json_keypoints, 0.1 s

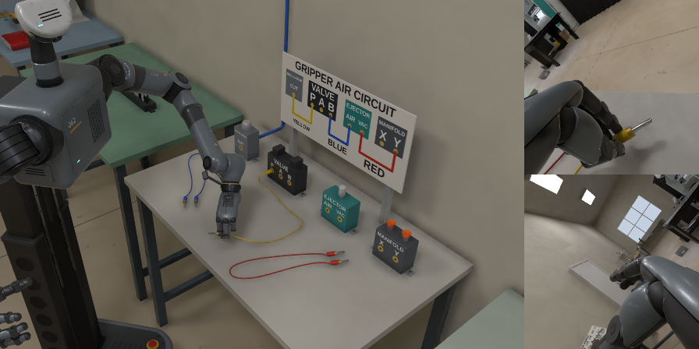R 253 -545 1264, 87 46 17, 44 -89 14, 96, tips 17 -13 122, 29 106 123, 6 107 125, -18 107 121. L 461 131 894, 1 -1 -100, -13 99 -1, 7, tips 16 -31 124, 24 -56 126, 6 -53 125, -13 -41 58. Base. Camera 836 -1138 2059, -16 80 -58, 98 20 1
{"right": {"points": [148.1, -599.2, 1242.8, 227.7, -493.0, 1255.3, 278.2, -596.1, 1271.7], "thumb": [16.8, -12.7, 121.9], "index": [29.1, 105.9, 123.5], "middle": [5.6, 107.0, 124.6], "ring": [-18.0, 106.8, 121.1]}, "left": {"points": [459.9, 132.2, 1014.5, 459.4, 144.3, 894.4, 462.8, 117.9, 894.6], "thumb": [15.9, -31.0, 124.3], "index": [24.2, -55.6, 125.8], "middle": [5.6, -52.7, 124.6], "ring": [-13.4, -41.0, 57.6]}, "base": [0.0, 0.0, 0.000]}

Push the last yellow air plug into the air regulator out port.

{"right": {"points": [146.8, -598.7, 1243.1, 226.4, -492.5, 1255.6, 276.9, -595.6, 1272.1]}, "left": {"points": [441.1, 156.7, 1034.7, 446.6, 165.5, 914.7, 454.0, 146.3, 915.4], "thumb": [19.2, -54.5, 116.3], "index": [23.2, -42.6, 120.8], "middle": [5.6, -44.5, 120.3], "ring": [-13.2, -41.0, 57.5]}}
